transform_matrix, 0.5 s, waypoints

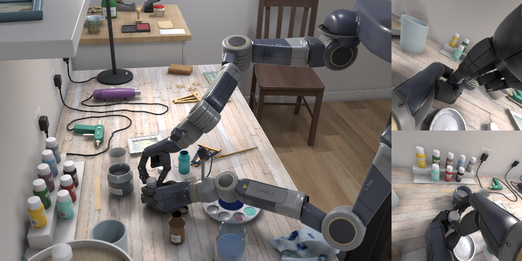R 663 -12 75, 18 28 -94, 84 -55 0, 21, tips 15 29 124, 24 67 125, 5 63 123, -10 43 56, -22 41 51. L 676 -25 32, 55 -72 -41, -81 -57 -9, 0, tips 19 -40 120, 22 -55 122, 5 -55 122, -10 -45 57, -22 -41 51. Camera 693 848 768, -14 -84 -53, -99 16 2
right matrix: 0.515 0.837 0.185 0.663 0.788 -0.547 0.284 -0.012 0.338 -0.001 -0.941 0.075; gripper: 0.021; thumb: 0.015 0.029 0.124; index: 0.024 0.067 0.125; middle: 0.005 0.063 0.123; ring: -0.010 0.043 0.056; little: -0.022 0.041 0.051
left matrix: 0.171 -0.814 0.555 0.676 -0.383 -0.574 -0.724 -0.025 0.908 -0.089 -0.410 0.032; gripper: 0.000; thumb: 0.019 -0.040 0.120; index: 0.022 -0.055 0.122; middle: 0.005 -0.055 0.122; ring: -0.010 -0.045 0.057; little: -0.022 -0.041 0.051

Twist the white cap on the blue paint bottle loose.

right matrix: 0.167 0.984 0.057 0.665 0.927 -0.176 0.332 -0.014 0.336 -0.002 -0.942 0.071; gripper: 0.000; thumb: 0.015 0.071 0.102; index: 0.021 0.044 0.116; middle: 0.005 0.050 0.119; ring: -0.010 0.041 0.057; little: -0.021 0.040 0.052
left matrix: 0.173 -0.818 0.549 0.675 -0.379 -0.570 -0.729 -0.025 0.909 -0.082 -0.409 0.032; thumb: 0.019 -0.079 0.095; index: 0.019 -0.035 0.113; middle: 0.004 -0.038 0.110; ring: -0.010 -0.044 0.056; little: -0.021 -0.041 0.051
